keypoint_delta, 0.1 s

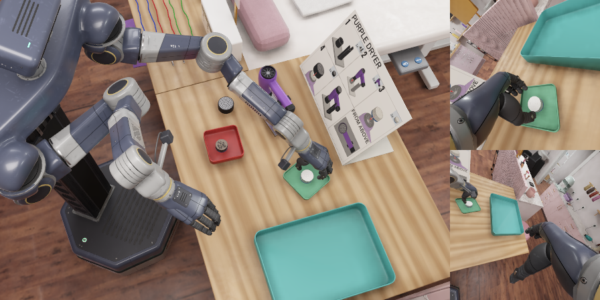R -64 1060 316, 0 100 0, 94 0 -34, 96, tips 15 -12 123, 21 106 124, 4 106 125, -13 107 122, -28 104 102. L 290 1382 542, -2 100 0, -93 -2 37, 54, tips 15 -12 124, 21 -81 126, 4 -81 125, -12 -82 122, -27 -84 110. Base. Camera 1450, 1 91 41, 100 -1 0

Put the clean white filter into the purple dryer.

R499500501501499500501499500 L500512501498500502507498499t500501500i500500500m500500500r500500500l500500500 B500500500
